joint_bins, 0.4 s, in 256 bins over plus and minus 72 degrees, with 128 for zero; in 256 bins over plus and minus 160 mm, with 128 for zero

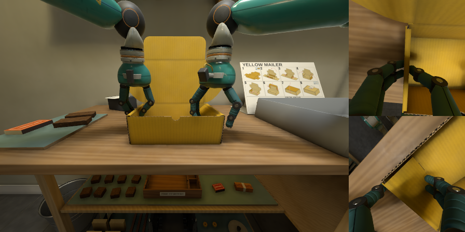R joints 100 51 -70 95 90 -90 14, 514 -109 63, 0 1 -100, 62 78 1, 77, tips 0 -48 146, 12 45 147, -12 47 147. L joints 118 52 -97 93 -85 72 -25, 555 116 67, 15 5 -99, 0 -100 -5, 3, tips 0 10 144, 12 -10 145, -12 -10 146. Torso joints 429. Base. Head 0 17. Camera 195 0 168, 96 0 -29, 0 -100 0

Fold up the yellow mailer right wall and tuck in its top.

127 126 127 120 127 130 77 141 128 134 128 128 127 128 128 128 128 128 128 128 128 128 128 128 0 128 128 128 128 128 128 128 128 128 129 128 128 128 128 128
